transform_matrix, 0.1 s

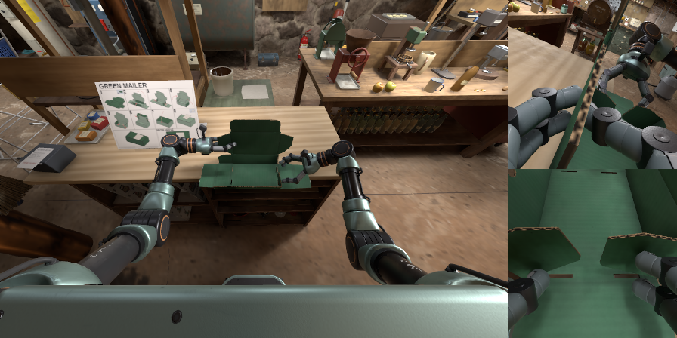R 550 -130 900, 7 82 -57, 100 -1 9, 66, tips 0 -43 145, 12 41 146, -12 39 146. L 615 79 994, 13 -98 -11, -94 -16 31, 0, tips 0 -5 139, 12 -15 144, -12 -23 145. Base. Head 0 53. Camera 124 0 1485, 60 0 -80, 0 -100 0
right matrix: -0.068 0.996 0.066 0.550 0.575 -0.015 0.818 -0.130 0.815 0.093 -0.572 0.900; gripper: 0.066; thumb: 0.000 -0.043 0.145; index: 0.012 0.041 0.146; middle: -0.012 0.039 0.146
left matrix: 0.321 -0.937 0.135 0.615 -0.060 -0.162 -0.985 0.079 0.945 0.308 -0.108 0.994; gripper: 0.000; thumb: 0.000 -0.005 0.139; index: 0.012 -0.015 0.144; middle: -0.012 -0.023 0.145
base: 0.000 0.000 0.000
head: 0.000 0.926

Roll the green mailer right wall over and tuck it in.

right matrix: -0.119 0.979 0.168 0.524 0.608 -0.061 0.792 -0.154 0.785 0.196 -0.588 0.896; gripper: 0.065; thumb: 0.000 -0.042 0.145; index: 0.012 0.040 0.146; middle: -0.012 0.040 0.146
left matrix: 0.355 -0.926 0.127 0.613 -0.071 -0.163 -0.984 0.078 0.932 0.340 -0.124 0.978; thumb: 0.000 -0.023 0.126; index: 0.012 0.003 0.137; middle: -0.012 -0.002 0.138
